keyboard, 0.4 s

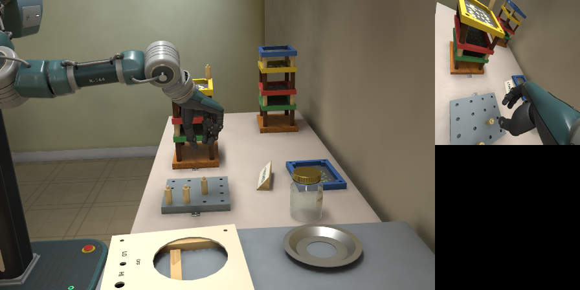R -52 322 944, 0 100 1, 71 0 71, 24, tips 15 27 125, 24 66 125, 6 67 125, -10 41 66, -21 39 60. Base. Camera 469, -1 33 94, 100 4 0

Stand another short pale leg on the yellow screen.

> a1 f54 s9 x1
